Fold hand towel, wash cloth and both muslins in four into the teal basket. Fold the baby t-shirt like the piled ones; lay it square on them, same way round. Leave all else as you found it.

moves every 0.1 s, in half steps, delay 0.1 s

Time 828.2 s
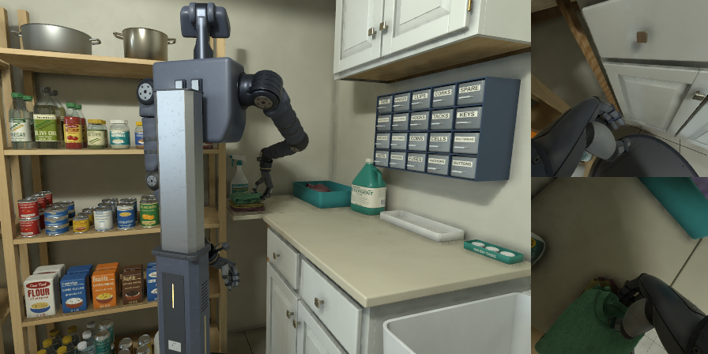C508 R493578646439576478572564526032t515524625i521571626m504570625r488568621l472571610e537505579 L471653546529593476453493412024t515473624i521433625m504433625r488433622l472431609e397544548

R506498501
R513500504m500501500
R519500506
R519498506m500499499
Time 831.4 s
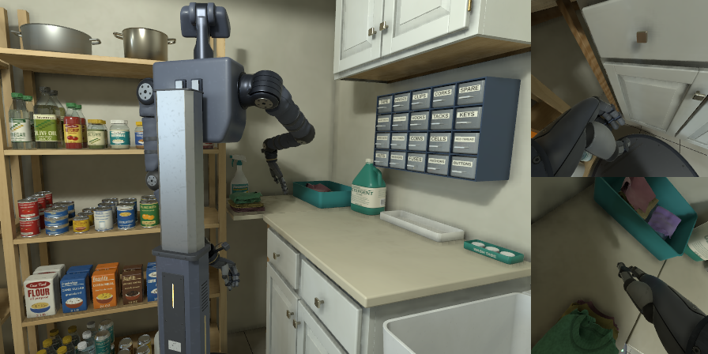C508 R508567651456589485583547529028t559602574i527642599m505648608r482643600l461620589e544497580 L471653546529593476453492412024t515473624i521433625m504433625r488433622l472431609e397544548

R498496498504494498500
R496496499508488497500t498500501m500502498r500501499l499501498
R496494499512486497500l499501498
R494494497511486495500
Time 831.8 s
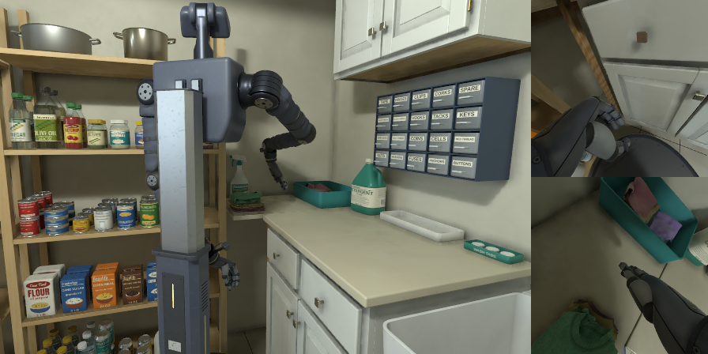C508 R507566651458590485582544536029t555604574i527643597m505653602r482645597l460623586e545496579 L471653546529593476453492412024t515473624i521433625m504433625r488433622l472431609e397544548

R494494497511484495500l500502498
R492496497511482495500t501500500
R494496497513482494500
R492496497513482494500l500501498
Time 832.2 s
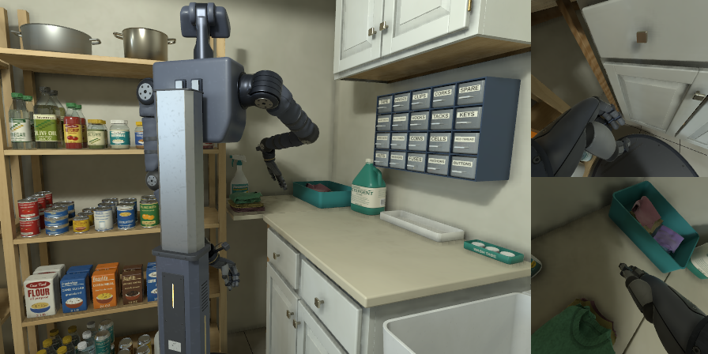C508 R506565650464593489579537550030t556604574i527643597m505654602r482645597l460623585e548496577 L471653546529593476453492412024t515473624i521433625m504433625r488433622l472431609e397544548

R492496497513482494500
R491496495513482494500e515494490
R489498495515480494500l499501499e515494490
R487498496515480494500
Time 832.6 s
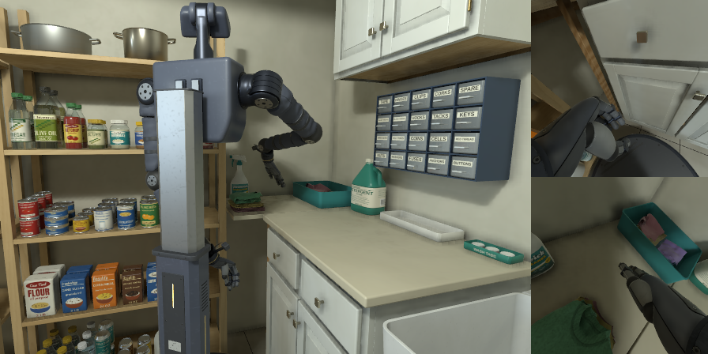C508 R505565650469595494572527564030t556604574i527643597m505654602r482645597l461622586e551496575 L471653546529593476453492412024t515473624i521433625m504433625r488433622l472431609e397544548

R489498493515480494500
R487498494515478494500l500501498
R487500496515478494500
R487500496517478494500
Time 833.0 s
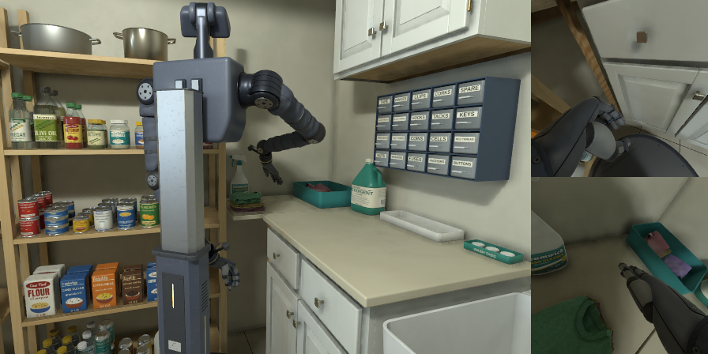C508 R502564649475597501561516577030t556604574i527643597m505654602r482645597l460623585e554496572 L471653546529593476453492412024t515473624i521433625m504433625r488433622l472431609e398544548

R485502494517478492500l500501499
R485504492517478492500
R485506492517478494500l500502498
R483508492515478494500l500502498e507504491
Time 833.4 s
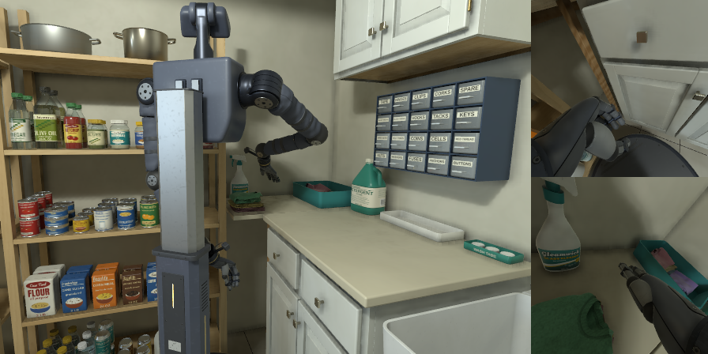C508 R499565648479597510548502588030t556604574i527643597m505654602r482645597l460623585e556497570 L471653546529593476453492412024t515473624i521433625m504433625r488433622l472431609e397544548

R481508492515478494500e505504493
R481508492517478492500
R481510490517478492500
R481510490517478494500l500499501
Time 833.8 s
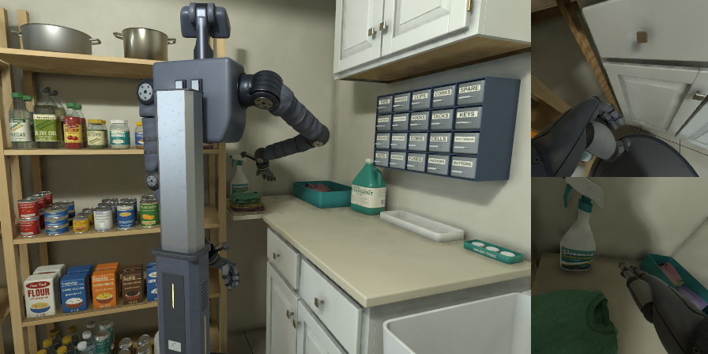C508 R495567646483597518533488594030t556604574i527643597m505654602r482645597l460624584e557499567 L471653546529593476453492412024t515473624i521433625m504433625r488433622l472431609e397544548

R483512490515478494500
R483514492515478494500l500499501
R481514492517478494500
R481514490517478494500
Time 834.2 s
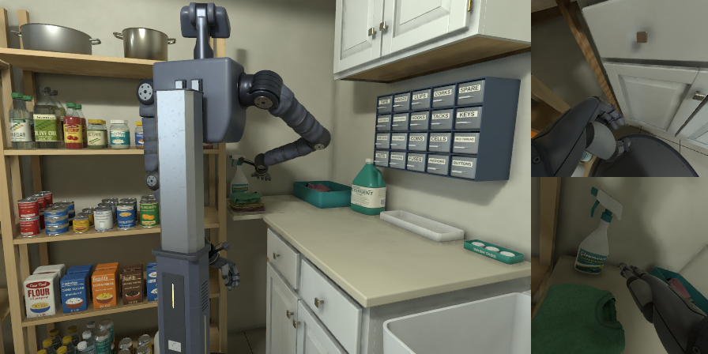C508 R491569645483595527515475596030t556604574i527643597m505654602r482645597l460623585e558502564 L471653546529593476453492412024t515473624i521433625m504433625r488433622l472431609e397544548

R483514490515480492500e499510490
R483514492515480492500
R481516492515480494500
R483518490514480496500
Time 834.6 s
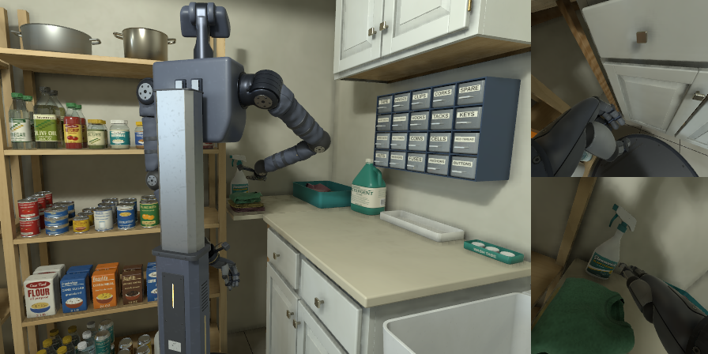C508 R487572643484592536499464593030t556604574i527643597m505654602r482645597l460623585e557505562 L471653546529593476453492412024t515473624i521433625m504433625r488433622l472431609e397544548

R485518490513482494500
R485518490513482494500
R483518490513482494500
R485520492513482494500
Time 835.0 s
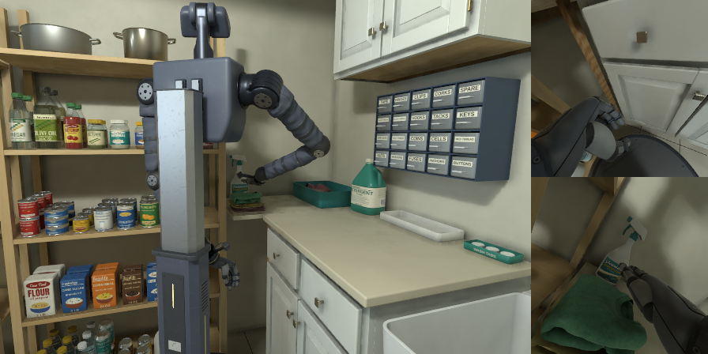C508 R484576641482589542484455588030t556604574i527643597m505654602r482645597l460623585e556509558 L471653546529593476453492412024t515473624i521433625m504433625r488433622l472431609e397544548

R485520492512484497500
R487520492512486497500e493518489
R487518492512486497500
R487518492510486497500
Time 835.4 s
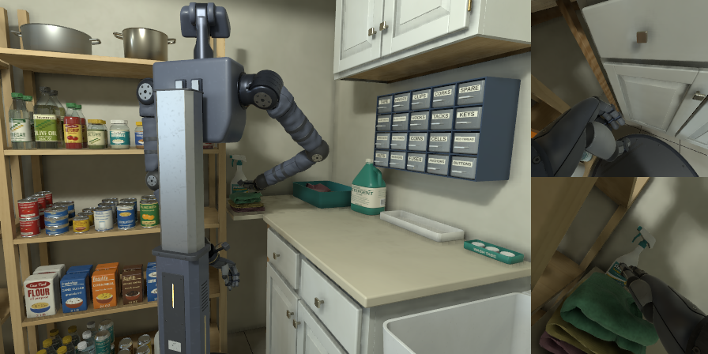C508 R481580640480585548472448581030t556604574i527643597m505654602r482645597l460623585e554514555 L471653546529593476453492412024t515473624i521433625m504433625r488433622l472431609e397544548

R491510495506492497500
hold
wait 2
R500502502
R500506502
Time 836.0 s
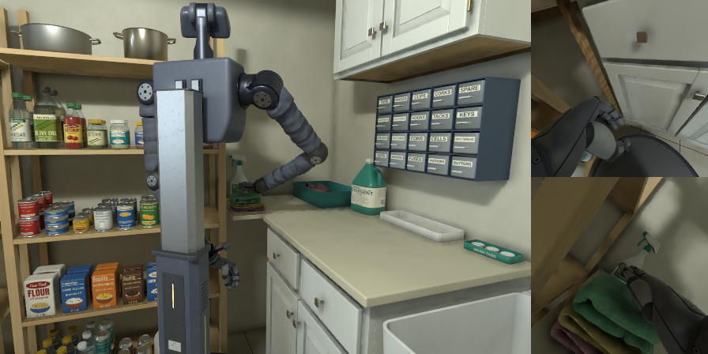C508 R479582639479584550467446577030t556604574i527643597m505654602r482645597l460623585e553516554 L471653546529593476453492412024t515473624i521433625m504433625r488433622l472431609e397544548

R500510500
R500512500
R500512500
R500512498
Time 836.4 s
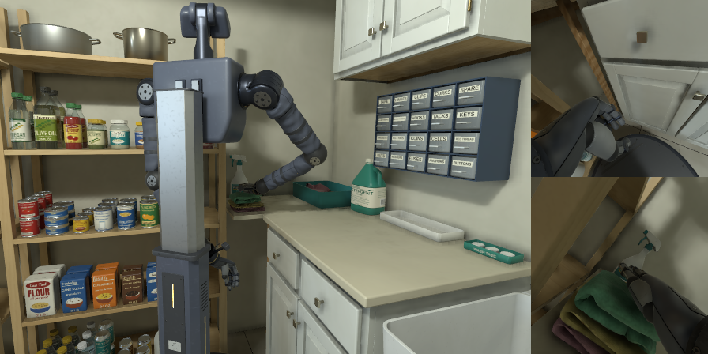C508 R479584639479584550467446577030t556604574i527643597m505654602r482645597l460623585e552517553 L471653546529593476453492412024t515473624i521433625m504433625r488433622l472431609e397544548

R500512498
R500510500
R500510500
R500512500
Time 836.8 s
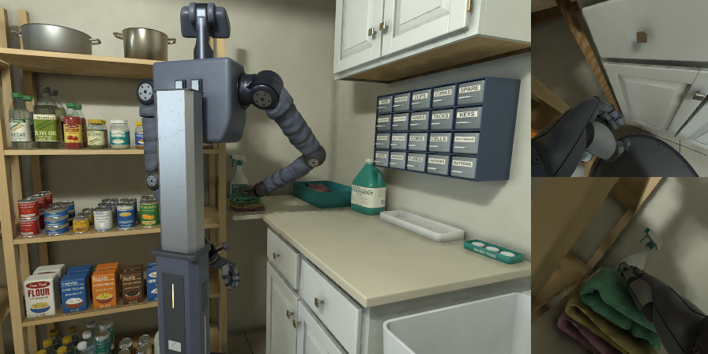C508 R479587639479584550467446577030t556604574i527643597m505654602r482645597l460623585e551519553 L471653546529593476453492412024t515473624i521433625m504433625r488433622l472431609e397544548

R500512500
R500512500
R500512500
R500510500
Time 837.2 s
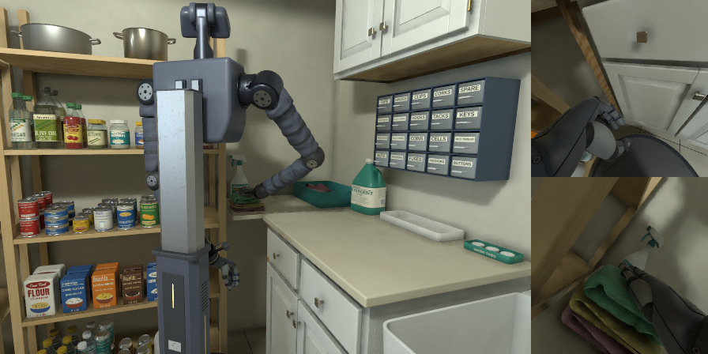C508 R479589639479584550467446577030t556604574i527643597m505654602r482645597l460623585e550520552 L471653546529593476453492412024t515473624i521433625m504433625r488433622l472431609e397544548

R500510500
R500512500
R500512498
R500512498
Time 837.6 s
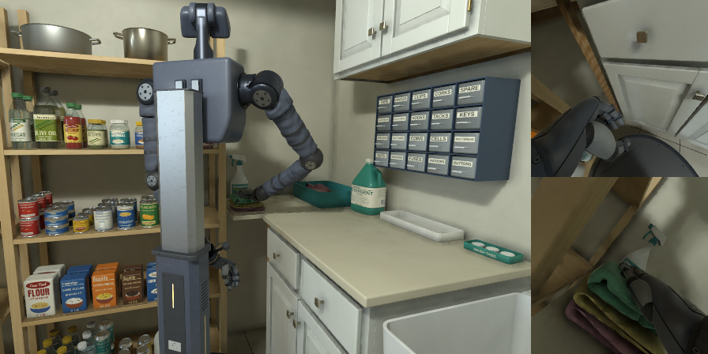C508 R479592639479584550467446577030t556604574i527643597m505654602r482645597l460623585e548521552 L471653546529593476453492412024t515473624i521433625m504433625r488433622l472431609e397544548

R500512500
R500510500
R500510500
R500512500
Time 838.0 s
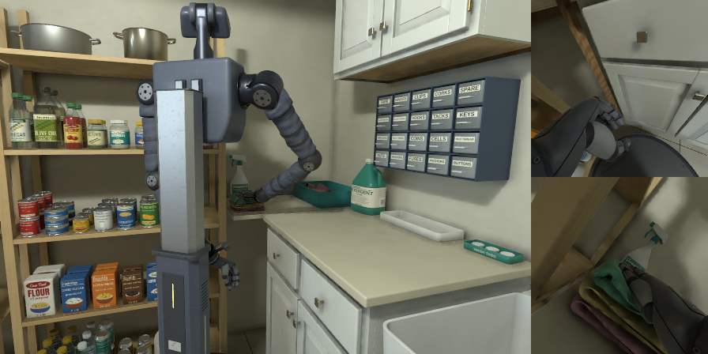C508 R479594639479584550467446577030t556604574i527643597m505654602r482645597l460623585e547523551 L471653546529593476453492412024t515473624i521433625m504433625r488433622l472431609e397544548

R500512500
R500512500
R500514500
R500514500t499500500
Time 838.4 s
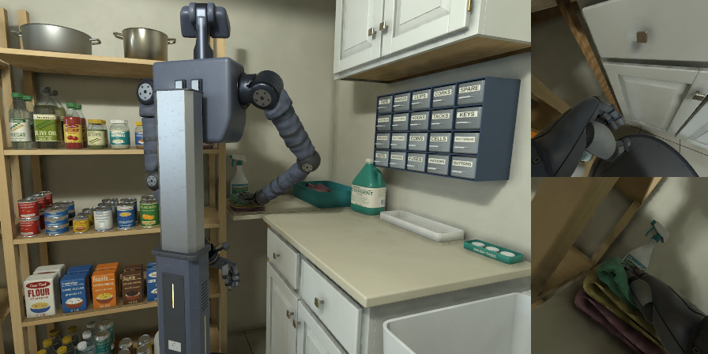C508 R479596639479584550467445577030t556604574i527644597m505654602r482645597l460623585e545524551 L471653546529593476453493412024t515473624i521433625m504433625r488433622l472431609e397544548

R500498500
hold
Rt501499501
hold
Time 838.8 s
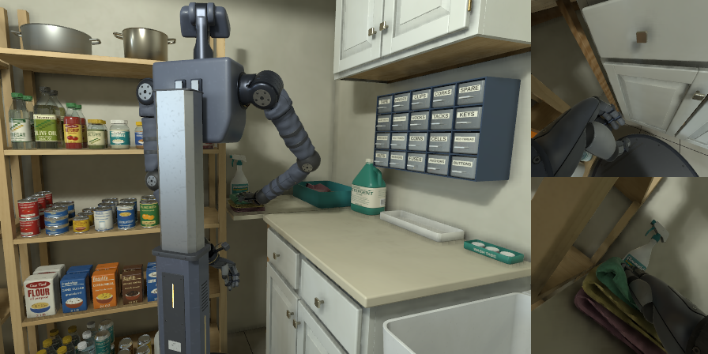C508 R479596639479584550468446577029t554604574i527644597m505654602r482645597l460623585e546524551 L471653546529593476453493412024t515473624i521433625m504433625r488433622l472431609e397544548

Rt501499501
hold
R498496500
R498480500t501499501
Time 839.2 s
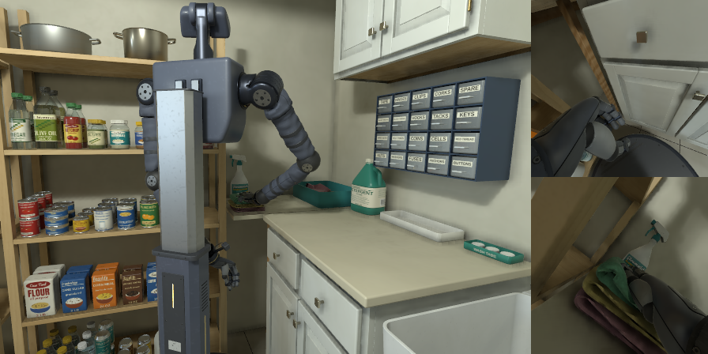C508 R479596639479584550468446577030t555604574i527644597m505654602r482645597l460623585e545524551 L471653546529593477453493412024t515473624i521433625m504433625r488433622l472431609e397544548

R500466500
R500460500t501500500
R500456500
R502454500496502499500t500501499e528468515
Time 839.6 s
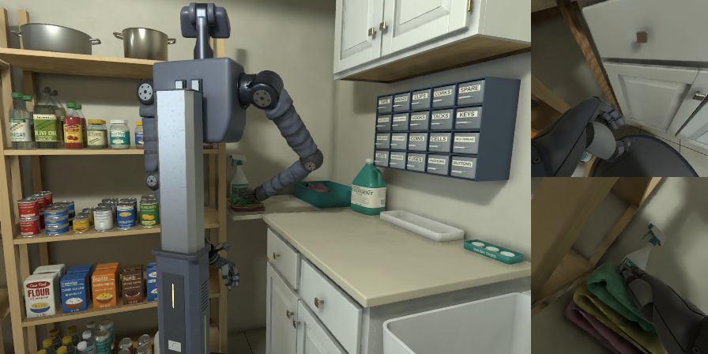C508 R479590639479584550467446577031t556603575i527644597m504654602r482645597l460623585e549521551 L471653546529593476453492412024t515473624i521433625m504433625r488433622l472431609e397544548

R510452497492504497500e535458520
R519450494491504495500e538450517
R527454487489504495500t501500500e540448513
R530456484489504495500e539446509
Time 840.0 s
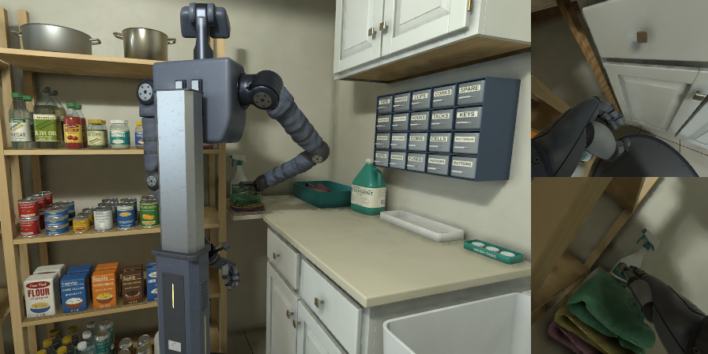C508 R481580638482586547468450580030t556604574i527644597m505654602r482645597l460623585e556513554 L470653546529593476453492412024t515473624i521433625m504433625r488433622l472431609e397544548

R534458482489506495500
R534462482489506495500t499500500
R534466482488506498500
R534468480488506498500t498501500
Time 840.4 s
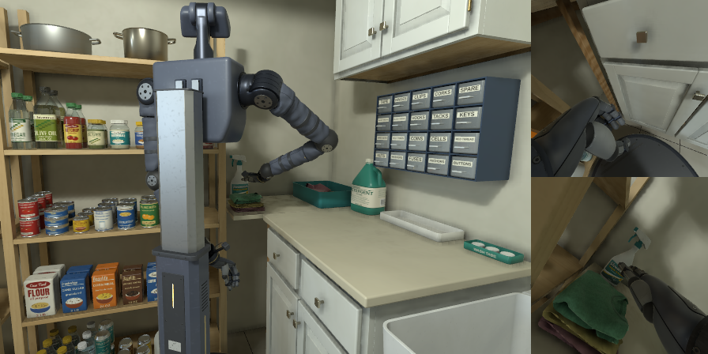C508 R489571634486590540470457585030t558603574i527644597m505654602r482645597l460623585e564503555 L471653546529593476453492412024t515473624i521433625m504433625r488433622l472431609e397544548

R536470479490506497500
R537472477490506497500t498501500
R539474475490506497500e529456486
R539476477492506497500t501499500e526458485
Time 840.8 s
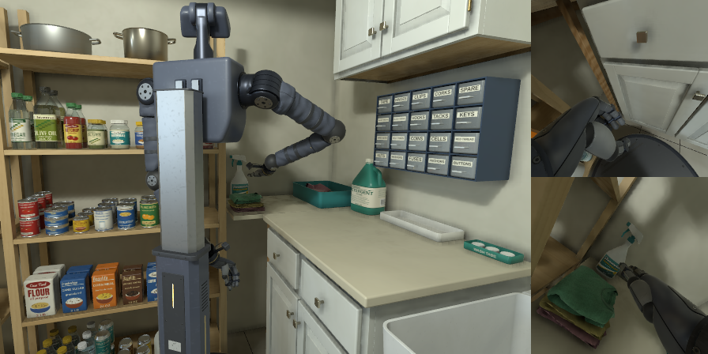C508 R497564629490594533473465590030t556604574i527644597m504654602r482645597l460623585e570494552 L471653546529593476453492412024t515473624i521433625m504433625r488433622l472431609e397544548

R537480477492504497500t501500500
R537484475490504497500
R535486477492504497500
R533490478494504497500t499500500
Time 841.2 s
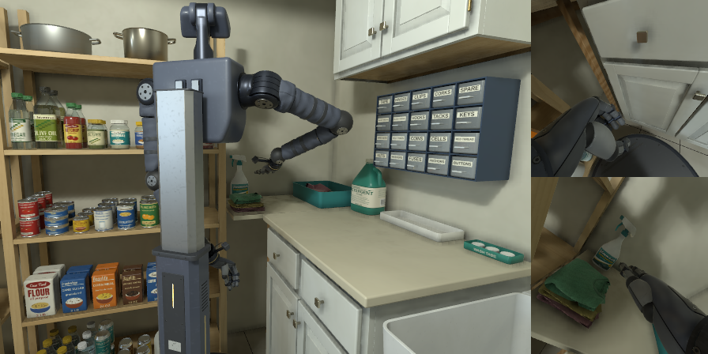C508 R505560624493596527476472593030t556604574i527644597m505654602r482645597l460623585e576486548 L470653546529593476453492412024t515473624i521433625m504433625r488433622l472431609e397544548

R526494483494504499500
R513496492
hold
hold
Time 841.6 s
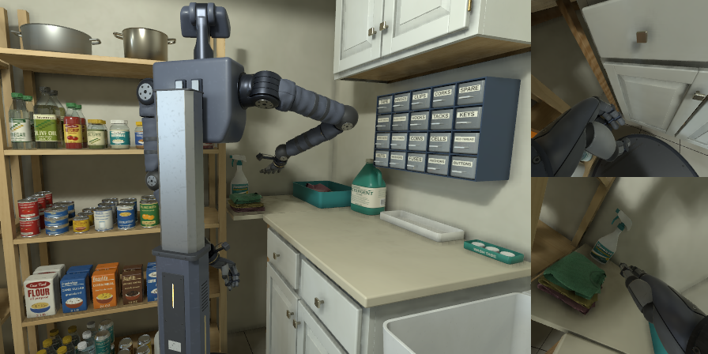C508 R511558620495597524479476595030t555604574i527644597m505654602r482645597l460623585e578482544 L471653546529593476453493412024t515473624i521433625m504433625r488433622l472431609e397544548

hold
hold
hold
Rt509494503i499496504m500498502
Rt522471519i497485515m500488511r501495505l500499501
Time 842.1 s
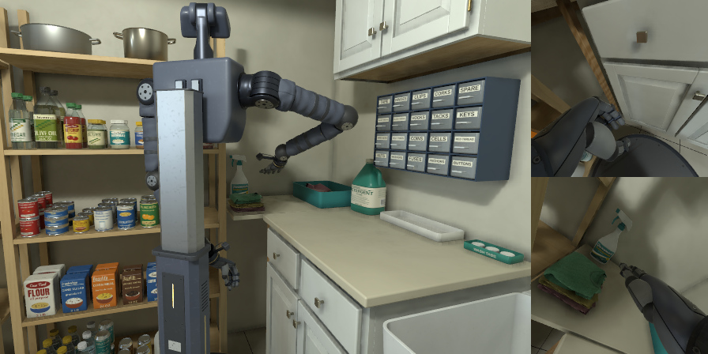C508 R511558620495597524478476595030t556604574i527643597m505654602r482645597l460623585e578482544 L471653546529593476453492412024t515473624i521433625m504433625r488433622l472431609e397544548

Rt516441537i496476521m500473519r502488511l503496505
Rt484417546i496469521m499469518r504474519l507489512
Rt446414533i497478513m499471512r504470518l509488512
Rt449441514i498486507m500481506l508487511
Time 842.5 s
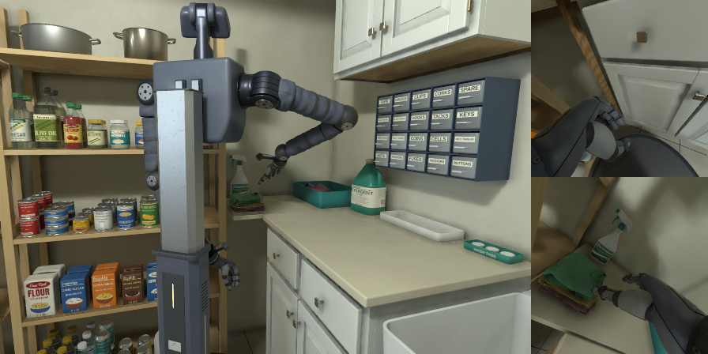C508 R511558620495597524478476595070t564534618i522615620m504624622r485625613l465616593e578482544 L471653546529593476453492412024t515473624i521433625m504433625r488433622l472431609e397544548

Rt465469500i499494502m500487502r501487505
Rt486487497l502494504
R502500500t492495498 Lt500503500i500497500m500497500r500497500l500497500
R511500491500504500500 Lt500511500i500489500m500489500r500489500l500489500
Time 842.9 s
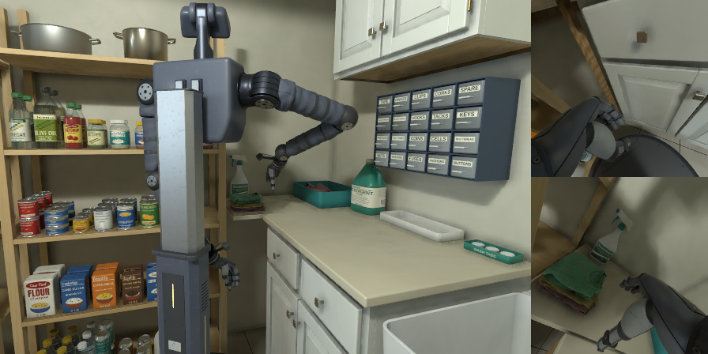C508 R511558620495597524478476595096t518489624i521605624m504607625r487607621l471605602e578482544 L471653546529593476453492412024t515473624i521433625m504433625r488433622l472431609e397544548

R524500481500510500500 Lt500519500i500481500m500481500r500482500l500481500
R535500471500514500500t499499500e512494466 Lt500525500i500476500m500476500r500476500l500479498
R540500469500516500500 Lt500526500i500474500m500478501r500479500l500480494
R542502467500516500500 Lt500521499m500480500r500481500l500487495
